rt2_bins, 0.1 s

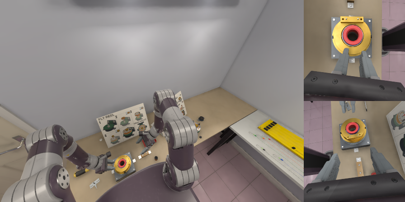R 324 -98 193, 1 66 -75, 100 0 1, 75. L 323 119 125, -8 -44 -90, -98 17 0, 29. Base. Camera 16 -37 947, 65 -33 -69, -45 -89 0

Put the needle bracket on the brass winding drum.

0 128 128 128 128 128 128 52 128 143 127 138 123 102 192 128 128 128
